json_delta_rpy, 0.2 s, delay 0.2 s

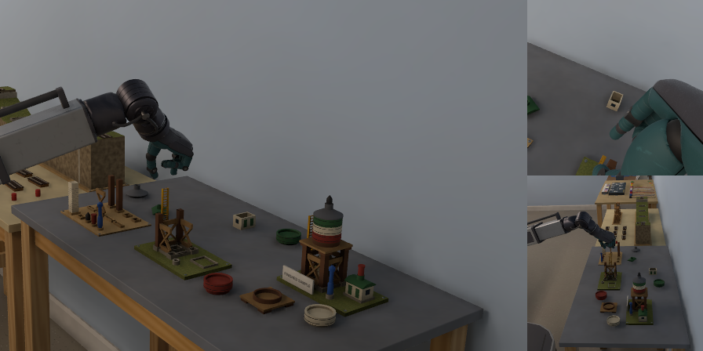R 724 -169 180, 7 35 -93, 99 -14 3, 14, tips 15 24 122, 15 71 123, 6 36 87, -9 31 78, -18 32 70. Base. Camera -337 -1489 678, 69 67 -28, 70 -71 5

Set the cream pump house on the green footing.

{"arm": {"position": {"x": 0.4, "y": -2.0, "z": -0.6}, "grip": 0.16}, "base": {"forward": 9.7, "left": -37.9, "turn_left": 0.1}}
